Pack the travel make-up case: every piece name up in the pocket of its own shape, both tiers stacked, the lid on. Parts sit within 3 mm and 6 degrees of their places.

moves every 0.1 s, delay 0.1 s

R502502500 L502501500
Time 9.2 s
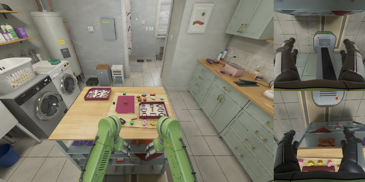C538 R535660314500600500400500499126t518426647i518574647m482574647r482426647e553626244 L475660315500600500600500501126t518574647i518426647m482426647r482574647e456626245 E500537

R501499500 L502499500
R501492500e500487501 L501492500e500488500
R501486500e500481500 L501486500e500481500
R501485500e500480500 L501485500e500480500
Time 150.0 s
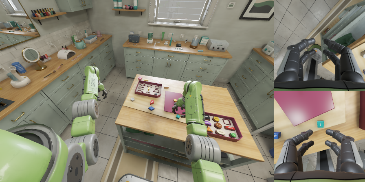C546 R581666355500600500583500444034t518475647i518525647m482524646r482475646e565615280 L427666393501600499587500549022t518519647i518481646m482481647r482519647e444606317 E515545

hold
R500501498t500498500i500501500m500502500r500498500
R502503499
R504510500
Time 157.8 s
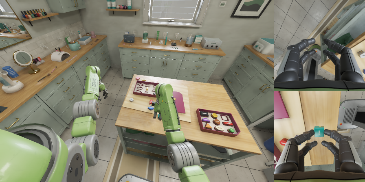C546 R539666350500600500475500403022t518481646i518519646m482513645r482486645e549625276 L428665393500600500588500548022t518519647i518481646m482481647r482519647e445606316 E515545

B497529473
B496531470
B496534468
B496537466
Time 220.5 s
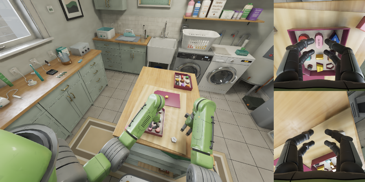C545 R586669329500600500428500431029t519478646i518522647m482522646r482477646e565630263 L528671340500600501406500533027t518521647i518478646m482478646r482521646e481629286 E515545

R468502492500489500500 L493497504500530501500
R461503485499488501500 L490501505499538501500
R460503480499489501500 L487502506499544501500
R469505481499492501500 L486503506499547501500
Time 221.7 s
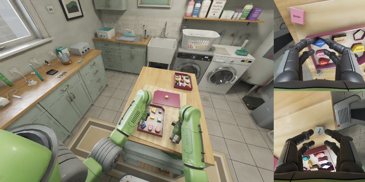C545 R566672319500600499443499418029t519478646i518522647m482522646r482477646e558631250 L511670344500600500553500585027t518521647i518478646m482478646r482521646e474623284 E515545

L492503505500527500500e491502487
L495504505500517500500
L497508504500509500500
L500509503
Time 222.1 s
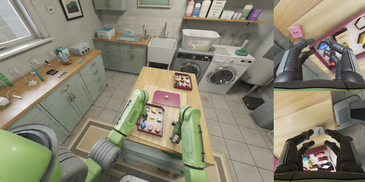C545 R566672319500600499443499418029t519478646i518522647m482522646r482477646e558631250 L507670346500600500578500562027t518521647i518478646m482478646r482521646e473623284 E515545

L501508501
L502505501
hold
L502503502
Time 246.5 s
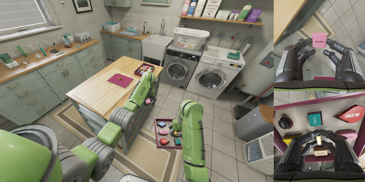C546 R564662318500600500401500514000t519494643i518507644m482512646r482487646e559628249 L527666382511599503596489526034t518524647i518474647m482482645r482519645e489611314 E515545

Lt500496499i500507498m500498500r500502500
Li500506499m500497501r500503501
hold
Lt500494498i500508498m500501500r500499500
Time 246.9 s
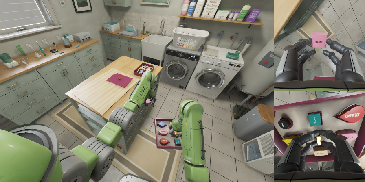C546 R564662318500600500401500514000t519494643i518507644m482512646r482487646e560628248 L528666382511599503596488526034t518525647i518474647m482481645r482519645e490611313 E515545

Li500509498
hold
hold
Lm500501500r500499500
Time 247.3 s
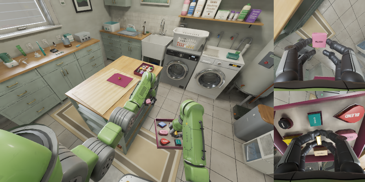C546 R565662318500600500401500514000t519494643i518507644m482512646r482487646e560628248 L528666381511599503596488526034t518524647i518474647m482482645r482518645e491611313 E515545

hold
hold
R502501501 L502502502 B501499500
Lt500495499i500508498m500499500r500501500 B503498502
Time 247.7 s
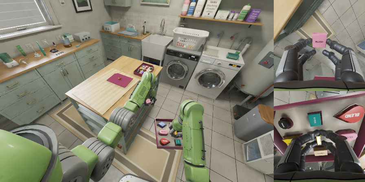C546 R565662318500600500401500514000t519494643i518507644m482512646r482487646e561628248 L528666382511599503596488526034t518524647i518474647m482483645r482517645e491611313 E515545

R502501501 Lt500496499i500507498m500498500r500502500 B507495505
B512491508
B517487510
Lt500494499i500509498m500502500r500498500 B521484512
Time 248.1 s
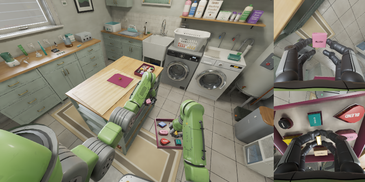C545 R566661318500600500401500514000t519494643i518507644m482512646r482487646e561628248 L529665382511599503596488526034t518525647i518474647m482481645r482519645e492611313 E515545

Lt500492498i500512497m500505499r500495499 B525481514
Lt500491498i500513497 B529478517
Lt500493498i500510497m500502499r500498499 B534474518
Lt500494499i500508498m500498501r500502501 B538471520
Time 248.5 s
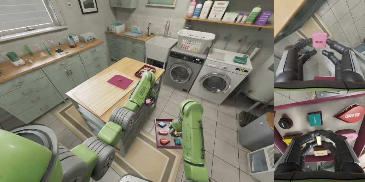C545 R564662321500600501401500514000t519494643i518507644m482512646r482487646e557629252 L527665385511599504596488526033t518524647i518475647m482485644r482515644e488612317 E515545

L499511515t500496498i500507498m500496501r500504501 B541470524
L500511517t500496499i500506499m500495502r500505502 B544469527
L501508512t500497499i500505499m500496501r500504501 B547467529
L502503505t500496499 B549464531
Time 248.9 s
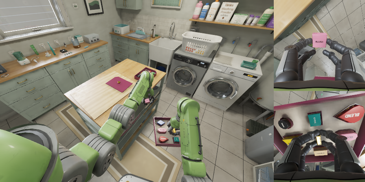C545 R562663323500600499401500514000t519494643i518507644m482512646r482487646e555629254 L525667387511599503596489527034t518525647i518475647m482481646r482519646e486611319 E515545

Lt500495499i500506499m500500499r500500499 B552461532
Lt500494498i500508498m500502499r500498499 B554459533
Lt500493498i500510497m500504499r500496499 B558458536
Lt500493498i500511497m500504499r500496499 B562457539
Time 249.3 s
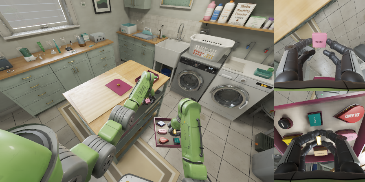C545 R565662320501600500401501514000t519494643i518506644m482512646r482487646e559629249 L528667384512599503596488526034t518524647i518474647m482481645r482519645e491611315 E515545

Lt500492498i500512497m500504499r500496499 B562455535
L507499496t500493499i500510498m500501500r500499500 B562454535
Lt500494499i500509498m500499501r500501501 B562454536
L495500498t500495499i500507498m500497501r500503501 B565452537
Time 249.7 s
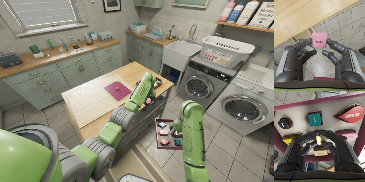C546 R563663316499600500401499514000t519494643i518506644m482512646r482487646e553630242 L527667381510599503596489526033t518524647i518475647m482484644r482516644e484612309 E515545

L489500498t500496499i500506499m500496501r500504501 B564453538
L488499498t500497499i500505499m500496501r500504501 B564455538
L492499497m500496501r500504501 B563456538
Li500504499 B563455538
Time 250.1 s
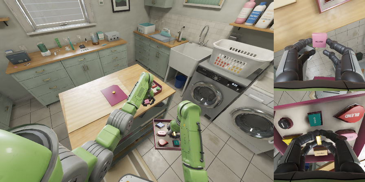C546 R559663315500600500401500514000t519494643i518506644m482512646r482487646e553629243 L523667379511599503596489526034t518524647i518474647m482481645r482519646e482614307 E515545

Lt500497499 B561455537
Li500505499 B561455536
Lt500496499i500507499m500501500r500499500 B560456535
Lt500494499i500509498m500504499r500496499 B558458534
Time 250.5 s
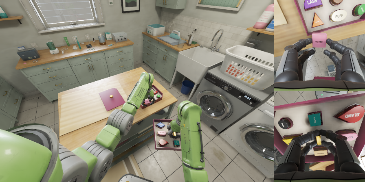C546 R560663315500600500401500514000t519494643i518506644m482512646r482487646e551629240 L523667379511599503596489526035t518525647i518474647m482479646r482521646e480614306 E515545

B556459533
B554461532
Lt500495499i500507498m500499500r500501500 B551463531
Lt500496498i500506498m500498500r500502500 B547465529
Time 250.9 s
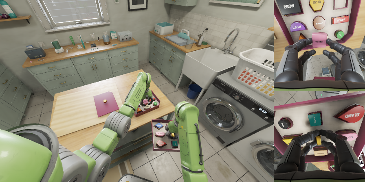C547 R552663310499600499401499514000t519494643i518506644m482512646r482487646e541628232 L516667375510599503596489526034t518524647i518474647m482482645r482518645e469614297 E515545

Lt500497499i500505499m500497501r500503501 B543468526
L498501496i500504499m500497501r500503501 B541470524
Lt500496499i500506498m500499500r500501500 B537472522
Lt500495498i500507498m500502499r500498499 B534473519
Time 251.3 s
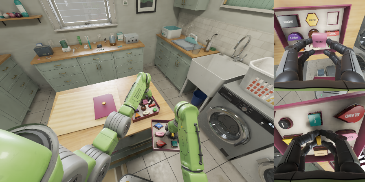C546 R554662315500600501401500514000t519494643i518506644m482512646r482487646e545628241 L517665379511599504596488526035t518525647i518474647m482479646r482521646e473614306 E515545

B530476518
L491505508t500493498i500510498m500504499r500496499 B527481516
L492502503t500490498i500514496m500507498r500493498 B522485514
Lt500489497i500516495m500509497r500491497 B518488512
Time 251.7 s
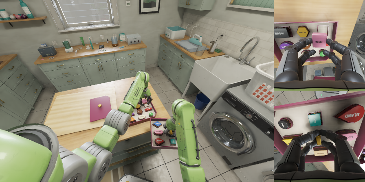C546 R551663316500600499401500514000t519494643i518506644m482512646r482487646e543627243 L514667380511599502596489526034t518524647i518475647m482482645r482518645e470613306 E515545

Li500515495m500506498r500494498 B512491509
Lt500492498i500511497m500499500r500501500 B508494505
Lt500495498i500508498m500494502r500506502 B503497500
L502497491t500496499i500506499m500492503r500508503
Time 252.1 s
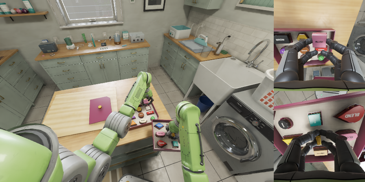C547 R556662310500600500401500514000t519494643i518506644m482512646r482487646e549627235 L519666375511599503596488526033t518524647i518475647m482488643r482513643e477613299 E515545

L497500496i500505499m500493502r500507502
L493502500t500496499m500496501r500504501
Lt500495499i500507498m500499500r500501500
L496503501t500493498i500509497m500503499r500497499
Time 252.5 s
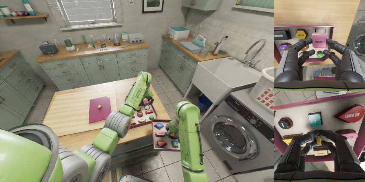C546 R555662313500600500401500514000t519494643i518506644m482512646r482487646e548627239 L518665377511599503596489526034t518525647i518474647m482480645r482520645e476613303 E515545

Lt500491498i500512497m500506499r500494499
hold
Lt500492498i500511497m500503499r500497499
Lt500494498i500509498m500498500r500502500
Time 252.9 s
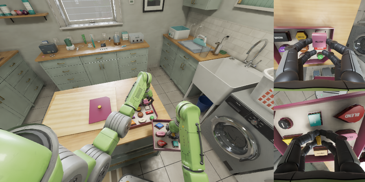C547 R555662312500600500401500514000t519494643i518506644m482512646r482487646e548627237 L519666376511599503596489526033t518524647i518475647m482485644r482515645e476613301 E515545

Lt500496499i500507499m500496501r500504501
R498499499 L497501498i500506499m500495502r500505502
L501502497t500497499i500505499m500495501r500505501
L505505496499500499500i500505499
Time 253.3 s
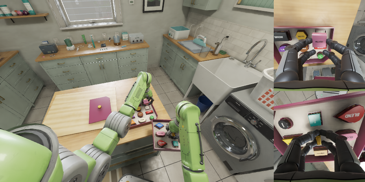C547 R555662312500600500401500514000t519494643i518506644m482512646r482487646e549627238 L519666376511599503596489526034t518524647i518474647m482482646r482519646e476613302 E515545

L508513495i500504499
L507518494499500498500t500496499i500507498m500501500r500499500
L503520495t500492498i500512497m500506499r500494499
R497499499 L499517497t500489497i500516495m500510497r500490497
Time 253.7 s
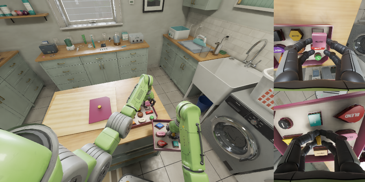C547 R555662312500600500401500514000t519494643i518506644m482512646r482487646e548627238 L522671375513599501596488526034t518525647i518474647m482480646r482520646e477615302 E515545

L498513498t500490497i500514496m500507498r500493498
L497508498t500492498i500511497m500502499r500498499
L497504497t500494498i500509498m500496501r500504501
Lt500495499i500507499m500494502r500506502
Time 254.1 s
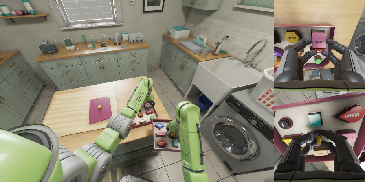C547 R555662312500600500401500514000t519494643i518506644m482512646r482487646e549627238 L523676375513599501596487527033t518524647i518475647m482487644r482513644e477617302 E515545

Lt500496499i500506499m500494502r500506502
Li500505499
Lt500497499m500497501r500503501
Li500505499
hold
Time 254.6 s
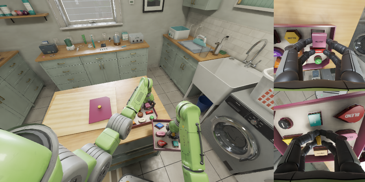C547 R555662312500600500401500514000t519494643i518506644m482512646r482487646e548627238 L523676375513599501596487526034t518525647i518474647m482480646r482520646e477617302 E515545

Lt500495499i500507498m500501500r500499500
L497500497t500494499i500508498m500503499r500497499
L495499496i500509498
L495499496i500507498m500501499r500499499
L496499497t500496498i500506498m500499500r500501500
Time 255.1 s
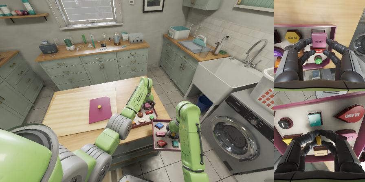C547 R555662312500600500401500514000t519494643i518506644m482512646r482487646e548627238 L522676374513599501596487526034t518524647i518474647m482482645r482518645e477618301 E515545

Lt500496499i500505499m500497501r500503501
Lt500497499
Lt500495499i500508498m500501500r500499500e510500511
L497505498500499500500t500493498i500510497m500504499r500496499
L497511500501499501500
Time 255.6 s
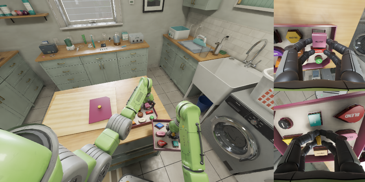C546 R555661312500600500401500514000t519494643i518506644m482512646r482487646e548626238 L522675374513599501596487526034t518525647i518474647m482480646r482520646e477618301 E515545

L497512501t500494498i500508498m500501499r500499499
L498511499t500495499i500507499m500498500r500502500
L497507498t500496499i500506499m500497501r500503501
hold
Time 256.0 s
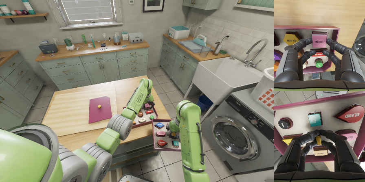C547 R555661312500600500401500514000t519494643i518506644m482512646r482487646e548625238 L522679375512599502595488527034t518524647i518475647m482483645r482518645e477619302 E515545

L497501497t500495499i500508498m500501500r500499500
Lm500501500r500499500
Li500507498
Lt500495499i500506499m500499500r500501500
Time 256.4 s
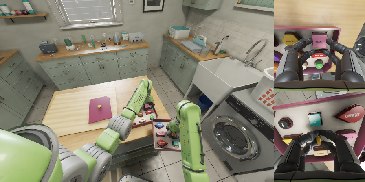C547 R555661312500600500401500514000t519494643i518506644m482512646r482487646e548625238 L522680375512599502595488527034t518525647i518475647m482481645r482519645e477620302 E515545

Lt500496499i500505499
Lt500498500i500502500
Lt500501500i500500499m500501500r500499500
Li500499500m500499500r500501500
Lt500502500i500498500
Lt500502500i500497500m500497500r500503500
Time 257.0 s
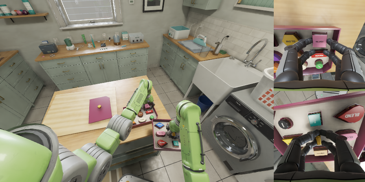C547 R555661312500600500401500514000t519494643i518506644m482512646r482487646e548625238 L522680375512599502595488527037t518526647i518474647m482481645r482519645e477620302 E515545

Lt500504500i500496500m500496500r500504500
Li500497500m500492501r500507501
Lt500501499i500499500r500507501
hold
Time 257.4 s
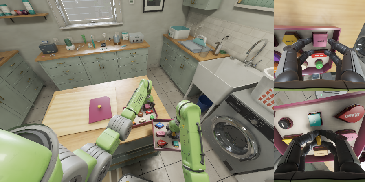C547 R555661312500600500401500514000t519494643i518506644m482512646r482487646e548625238 L522680375512599502595488527044t518530647i518470647m482477646r482523646e477620302 E515545

Lm500497500
L498496498r500502500
L498490498
L497481498
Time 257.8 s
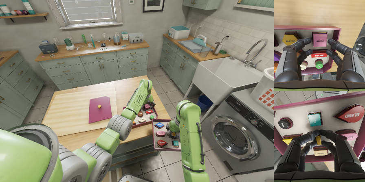C547 R555661312500600500401500514000t519494643i518506644m482512646r482487646e548625238 L522679375512599502595488527043t518530646i518470647m482471646r482528646e477620302 E515545

L497473497
L493469498500499500500
L487470498499497500500
L475479498499494500500
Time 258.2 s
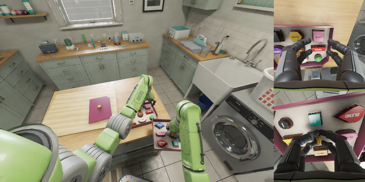C547 R555661312500600500401500514000t519494643i518506644m482512646r482487646e548625238 L521669375512599503595488528043t518530646i518470647m482471646r482529646e477616302 E515545

L464489499499492501500
L450498499498489502500
L439499500497486502500
L433501500497485502500
